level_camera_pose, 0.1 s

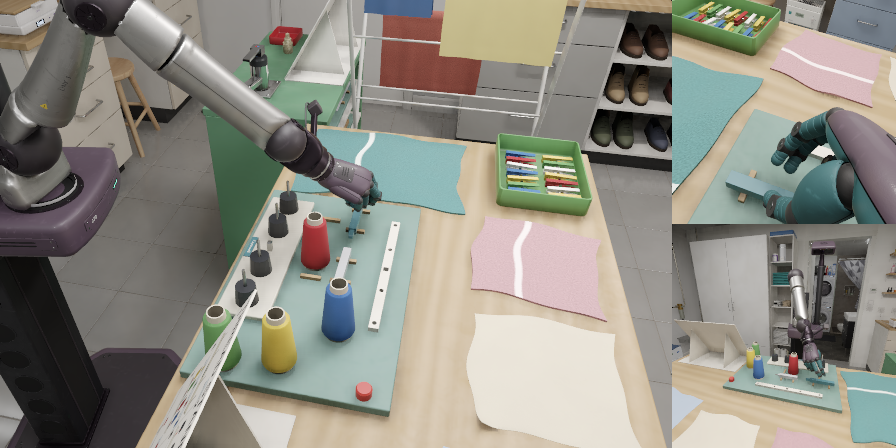R 46 668 932, 9 89 45, 98 1 -21, 24, tips 15 30 124, 23 68 125, 7 68 125, -10 40 65, -22 39 59. Base. Camera 1637, 1 62 78, 100 -1 0
R512667483509589545598501479024t500500500i500500500m500500500r500500500l500500500 B500500500

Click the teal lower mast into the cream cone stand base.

R513670483510588546598500479026t500496500m500498500r500500501l501500501
